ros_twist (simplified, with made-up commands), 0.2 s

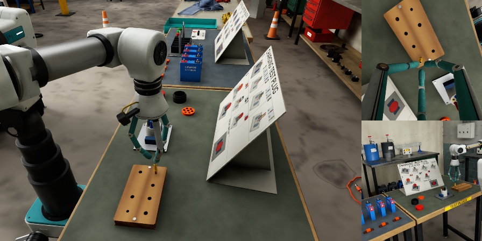R 513 -194 87, 0 0 -100, -49 87 0, 14, tips 0 -13 199, 11 7 199, -11 6 199. Base. Camera 626 -654 545, -7 80 -59, 100 9 0

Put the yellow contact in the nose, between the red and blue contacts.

twist: {linear: {x: 0.000, y: -0.004, z: -0.017}, angular: {x: 0.00, y: 0.00, z: 0.00}}
gripper: {position: 0.014}
thumb: {thumb_x: 0.000, thumb_y: 0.000, thumb_z: 0.000}
index: {index_x: 0.000, index_y: 0.000, index_z: 0.000}
middle: {middle_x: 0.000, middle_y: 0.000, middle_z: 0.000}
cmd_vel: {linear: {x: 0.000, y: 0.000}, angular: {z: 0.00}}
